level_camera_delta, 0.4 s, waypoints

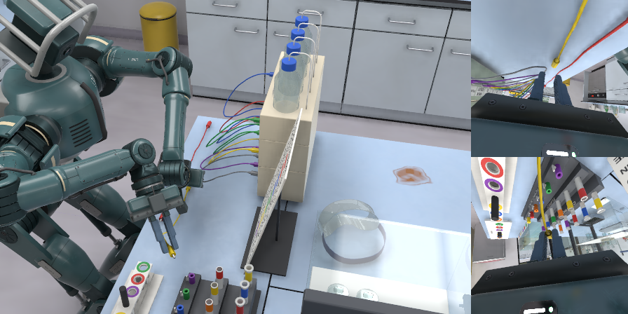R -143 871 759, 33 70 -63, 89 -2 45, 12. L -130 999 1119, 12 70 70, -98 -1 18, 19. Base. Camera 1048, 0 64 77, 100 0 0

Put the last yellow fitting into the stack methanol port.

R500501500500500500488 L493536503499502499500 B500500500
